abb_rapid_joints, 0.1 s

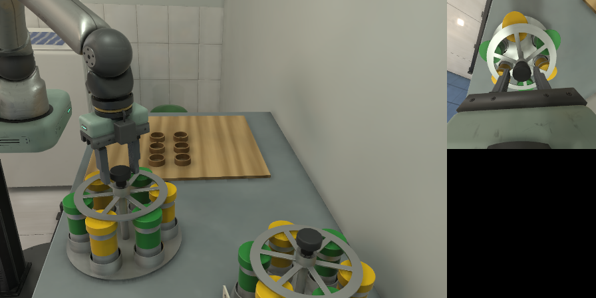R joints 72 43 25 73 -18 68 -171, 378 -524 1015, 1 0 -100, 82 58 1, 50. Torso joints 529. Base. Camera 469 -1188 1414, 13 87 -47, 99 -13 5
MoveAbsJ [72.2,42.6,25.5,72.7,-17.8,67.9,-171.5], vmax, fine, tool0;
g_MoveTo 49.9;
Set_torso [528.6];
Set_base [0.0,0.0,0.0];

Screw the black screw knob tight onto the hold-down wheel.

MoveAbsJ [72.1,42.5,25.4,72.7,-17.7,67.9,-171.2], vmax, fine, tool0;
g_MoveTo 9.9;
